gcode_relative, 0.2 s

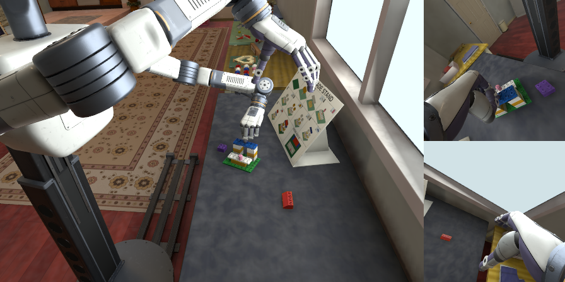R 620 76 491, 0 0 -100, 100 0 0, 96, tips 15 -12 123, 21 106 124, 4 106 125, -13 107 122, -28 104 102. L 474 408 88, -4 -16 -99, 20 97 -16, 0, tips 23 -43 82, 17 -47 124, 6 -44 75, -10 -40 66, -22 -39 60. Base. Camera 663 -511 734, -28 77 -57, 95 31 -6

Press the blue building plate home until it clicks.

T2 G91 G1 X0.0 Y-0.1 Z-5.6
